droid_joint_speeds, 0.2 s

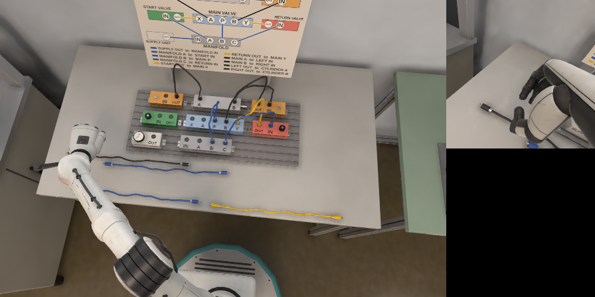R joints -51 33 88 -57 32 82, 582 567 74, 7 27 -96, 99 7 9, 7, tips 24 46 154, 25 87 157, 9 62 105, -14 57 94, -30 55 85. Torso joints 469. Base. Camera 231 6 1230, 32 3 -95, 10 -100 0

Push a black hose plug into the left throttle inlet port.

[0.11, 0.08, 0.15, 0.39, -0.67, 0.65, 0.94, 0.000, 0.000, 0.000, 0.000, 0.000, 0.000, 0.000, 0.000, 0.000, 0.000, 0.000, 0.000, 0.000, 0.000, 0.000, 0.000, 0.000, 0.000, 0.00]
